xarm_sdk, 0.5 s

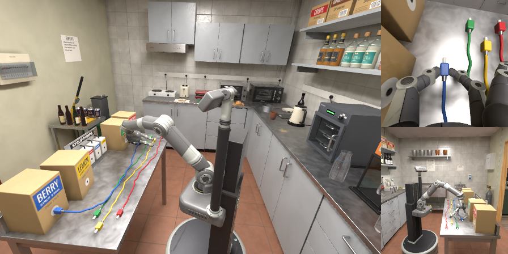R 724 -176 23, 21 -58 -79, -92 -40 5, 14, tips 0 -20 174, 30 123 158, 0 18 177, -30 126 155. Base. Camera -214 890 736, 37 -85 -37, -91 -41 4
arm.set_servo_cartesian([724.2, -176.2, 23.5, 176.0, -38.0, -64.0])
arm.set_gripper_position(80)
arm.move_thumb(0.0, -19.9, 174.4)
arm.move_index(30.3, 123.0, 158.4)
arm.move_middle(0.0, 17.7, 177.1)
arm.move_ring(-30.3, 126.1, 155.4)
base.move(0.0, 0.0, 0.0)

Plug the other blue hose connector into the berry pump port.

arm.set_servo_cartesian([695.3, -193.0, 72.4, 175.3, -33.8, -58.1])
arm.set_gripper_position(2)
arm.move_thumb(0.0, 14.8, 155.2)
arm.move_index(30.3, 127.4, 154.0)
arm.move_middle(0.0, -34.6, 141.3)
arm.move_ring(-30.3, 126.4, 155.1)
base.move(0.1, 0.0, 0.0)
